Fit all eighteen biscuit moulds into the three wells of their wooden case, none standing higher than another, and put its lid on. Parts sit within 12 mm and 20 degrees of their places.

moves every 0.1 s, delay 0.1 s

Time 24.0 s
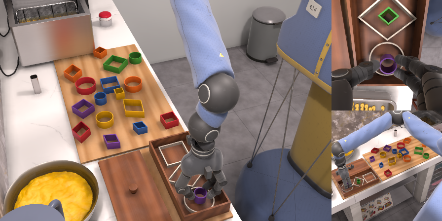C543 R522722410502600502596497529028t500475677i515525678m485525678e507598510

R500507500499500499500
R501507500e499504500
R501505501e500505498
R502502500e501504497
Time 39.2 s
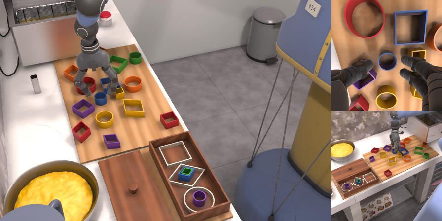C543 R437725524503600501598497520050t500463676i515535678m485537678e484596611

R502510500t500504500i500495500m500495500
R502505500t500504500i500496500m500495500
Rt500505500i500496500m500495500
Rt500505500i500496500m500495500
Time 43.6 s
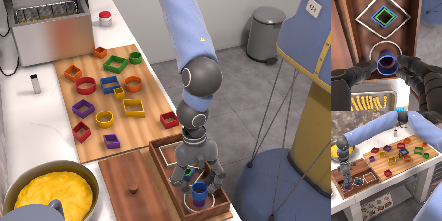C543 R521717411511599493597490523038t500470677i515530678m485530678e500600521

R501500500
R501501501499500501500
R501502500
R502503499500500501500
R503503498502500502500m500498500
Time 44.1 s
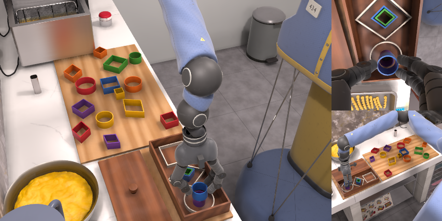C543 R521718411511599492597492524038t500470677i515530678m485530678e499601521

R503503497504500503500
R503505497506500505500
R503508497507500505500
R502510498505500504500
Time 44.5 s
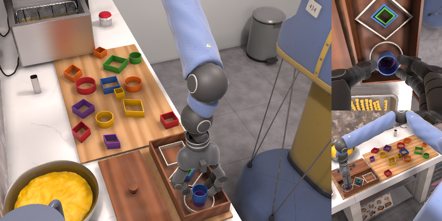C543 R522721410506600498597495523038t500470677i515530678m485530678e505600513

R502510499503500503500
R501509500
R501506500
R501503500
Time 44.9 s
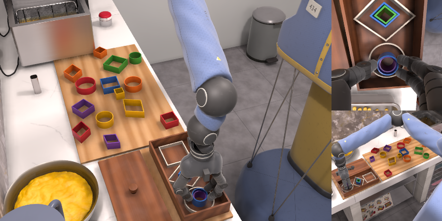C543 R522725410503600502597497523038t500470677i515530678m485530678e507601510

hold
hold
hold
Rt500502500i500498500m500499500
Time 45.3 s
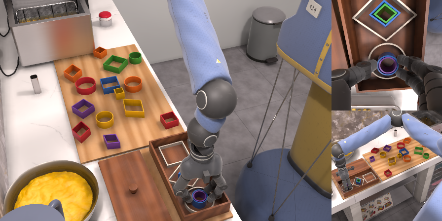C543 R522726410503600502597497523038t500470677i515530678m485530678e507602509

Rt500500499i500499500m500499500
Rt500499500i500502500m500502500
Rt500497500i500503500m500503500
Rt500497500i500503500m500504500
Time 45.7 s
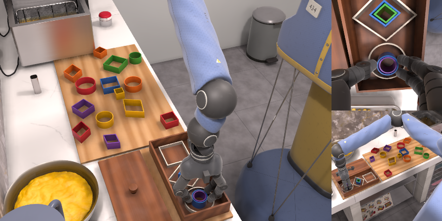C543 R522726410503600502597497523040t500468677i515531678m485531678e507602509

Rt500497500m500502500
hold
hold
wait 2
R501493500t500494500i500506500m500505500
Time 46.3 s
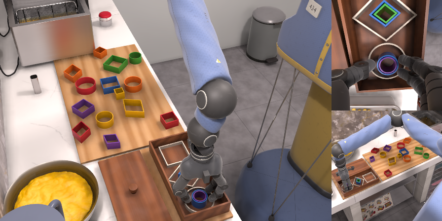C543 R522726410503600502597497523046t500465677i515533678m485534678e507602509

R500487501
R495480505
R489477511500499500500
R476481521500498500500e490485521
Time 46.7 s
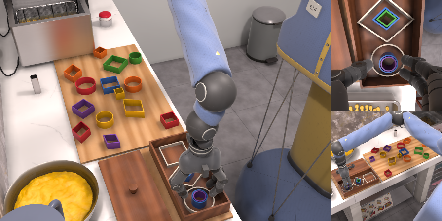C543 R520720411503600502597497523056t500460677i515539678m485538678e506599511

R465490530500497500500e485489528
R460496535500497500500e481495534
R459498535500497500500e482497534
R459499535500497500500e483498534
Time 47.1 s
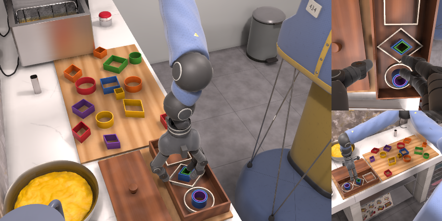C543 R503716426502600502596497528057t500460677i515539678m485539678e498593527

R460499535500497500500e485498532
R460499534500497500500e487497531
R460499534500497500500
R460498534500496500500
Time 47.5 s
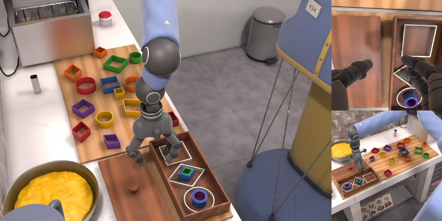C543 R488717439503600501595497532057t500460677i515539678m485539678e493592538

R460498535500496500500
R460498535500497500500
R461499534500497501500
R463501532500497501500e494500521
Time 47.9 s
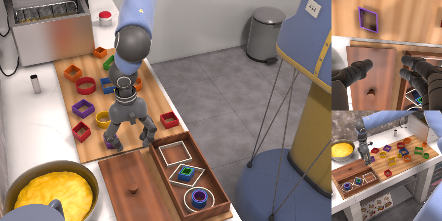C543 R468716456503600501593497537057t500460677i515539678m485539678e488591555

R466503530e495501517
R472506524500498500500
R479508518500498500500
R489509510
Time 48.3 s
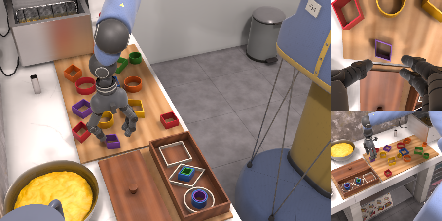C543 R456719466503600501592497540057t500460677i515539678m485539678e487591561

R496508504500499501500
R500504501
hold
hold
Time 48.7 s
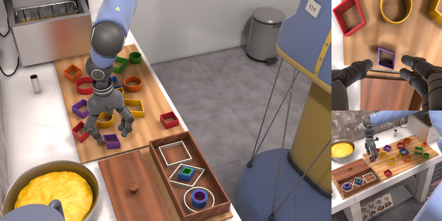C543 R454722468502600501591497541057t500460677i515539678m485539678e486593563

hold
R501501499t500504500i500495500m500495500
R501505499t500505500m500494500
R501510499t500505500i500494500
R501512500t500505500i500494500m500494500
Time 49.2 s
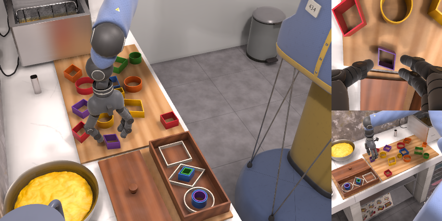C543 R454723468502600501591497541051t500462677i515536678m485535678e485594563

R502510500500501500500t500505500i500494500m500494500
R502506500t500505500i500494500m500494500
Rt500505500i500494500m500494500
R501499500t500502499i500498499m500498499
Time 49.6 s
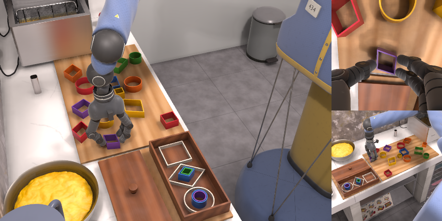C543 R454728468503600501592497540039t500468677i515529678m485529679e485597562

Rt500504499i500497499m500497499
hold
Rt500505499i500496499m500496499
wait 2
R501494500
R502487499
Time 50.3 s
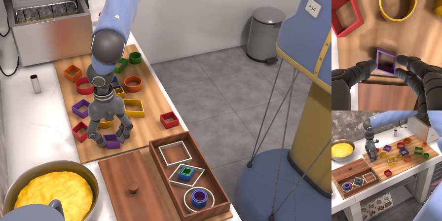C543 R454727468503600501591497540038t500469677i515529678m485528678e485596562

R504477498501497500500
R508470495501494499500
R520470487501489499500e509479488
R533476480501485498500
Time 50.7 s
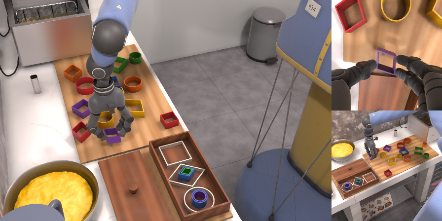C543 R457717465503600502588496548038t500469677i515529678m485528678e487589561

R542485475501483497500
R544493474501483497500
R545498474501482497500
R545499474500482497500
